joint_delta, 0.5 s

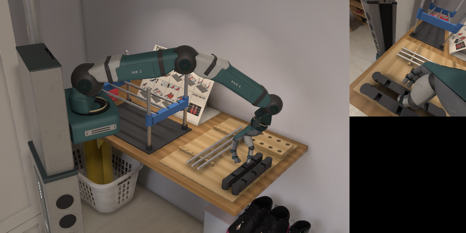R joints 29 70 53 81 -129, 535 -303 79, -21 -42 -88, -31 89 -34, 32, tips 15 23 124, 24 70 125, 6 70 125. Torso joints 698. Base. Camera -290 -1240 929, 43 76 -48, 88 -48 2

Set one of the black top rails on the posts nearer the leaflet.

R500541478481500500t500500500i500500500 B500500500
